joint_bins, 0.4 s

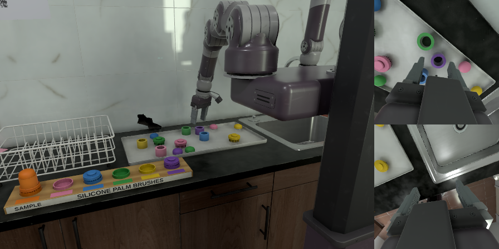R joints 12 9 49 116 -6 -1 5, 327 -246 200, 12 -2 -99, -21 -98 0, 94. L joints -12 77 13 48 -13 34 49, 614 101 81, 18 9 -98, 45 -90 0, 61. Torso joints 911. Base. Camera -492 554 451, 89 -32 -31, -34 -94 -2

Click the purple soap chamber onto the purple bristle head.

128 129 127 128 128 128 128 255 127 140 122 117 130 134 130 166 128 128 128 128
